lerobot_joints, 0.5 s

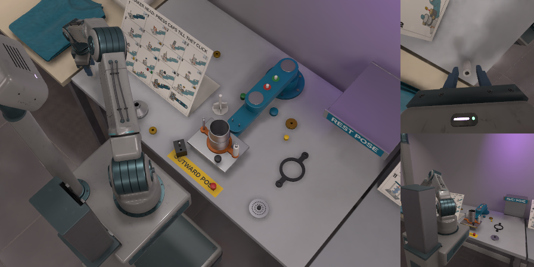R joints -51 58 25 79 -29 49 135, 308 556 56, 1 -1 -100, -77 -64 0, 42. Torso joints 562. Base. Camera -160 -522 1555, 32 33 -89, 68 -73 -3
{"j1.pos": -51.1, "j2.pos": 58.1, "j3.pos": 25.1, "j4.pos": 79.3, "j5.pos": -29.1, "j6.pos": 49.4, "j7.pos": 135.1, "grip.pos": 38, "t1.pos": 562.2, "forward.pos": 0.0, "left.pos": 0.0, "turn_left.pos": 0.0}

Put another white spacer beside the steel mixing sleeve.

{"j1.pos": -51.3, "j2.pos": 58.6, "j3.pos": 24.9, "j4.pos": 79.0, "j5.pos": -29.2, "j6.pos": 49.1, "j7.pos": 135.2, "grip.pos": 2, "t1.pos": 562.2, "forward.pos": -0.2, "left.pos": 0.0, "turn_left.pos": 0.0}
